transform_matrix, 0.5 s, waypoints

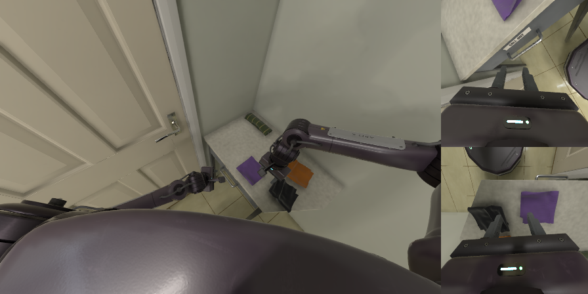R 399 -158 933, -3 3 -100, 65 76 0, 55. L 407 82 825, 52 -25 -81, -85 -13 -51, 34. Base. Head 9 57. Camera 124 10 1557, 53 8 -84, 15 -99 0
right matrix: -0.763 0.646 -0.032 0.399 0.645 0.764 0.030 -0.158 0.043 0.002 -0.999 0.933; gripper: 0.055
left matrix: -0.020 -0.853 0.522 0.407 -0.958 -0.132 -0.253 0.082 0.285 -0.506 -0.814 0.825; gripper: 0.034
base: 0.000 0.000 0.000
head: 0.152 0.998

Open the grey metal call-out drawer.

right matrix: -0.775 0.632 -0.021 0.382 0.632 0.775 0.015 -0.204 0.026 -0.002 -1.000 0.943
left matrix: -0.348 -0.761 0.547 0.415 -0.917 0.156 -0.366 0.071 0.194 -0.629 -0.753 0.811
head: 0.163 0.988
